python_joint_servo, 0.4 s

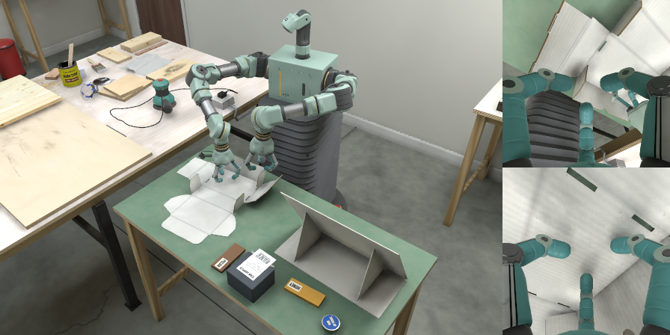R joints 105 19 -124 88 -95 68 45, 553 -96 16, 6 5 -100, -100 3 -6, 53, tips 0 -28 133, 31 22 140, -32 19 137. L joints 113 21 -112 77 -90 91 -5, 574 100 165, 1 -11 -99, 89 -46 6, 37, tips 0 26 133, 23 -13 133, -23 -13 133. Torso joints 281. Base. Camera 1722 836 1236, -65 -44 -62, -53 85 -4
right.servo_j([1.824, 0.334, -2.167, 1.544, -1.651, 1.180, 0.792])
right.gripper.move(0.053)
right.move_thumb(0.000, -0.028, 0.133)
right.move_index(0.031, 0.022, 0.140)
right.move_middle(-0.032, 0.019, 0.137)
left.servo_j([1.965, 0.367, -1.958, 1.352, -1.569, 1.597, -0.080])
left.gripper.move(0.037)
left.move_thumb(0.000, 0.026, 0.133)
left.move_index(0.023, -0.013, 0.133)
left.move_middle(-0.023, -0.013, 0.133)
torso.move(0.281)
base.move(0.000, 0.000, 0.000)

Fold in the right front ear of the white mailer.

right.servo_j([2.019, 0.532, -2.174, 1.774, -1.646, 1.256, 0.773])
right.gripper.move(0.075)
right.move_thumb(0.000, -0.044, 0.146)
right.move_index(0.040, 0.023, 0.146)
right.move_middle(-0.040, 0.023, 0.147)
left.servo_j([1.952, 0.237, -1.934, 1.376, -1.609, 1.547, 0.362])
left.move_index(0.023, -0.013, 0.132)
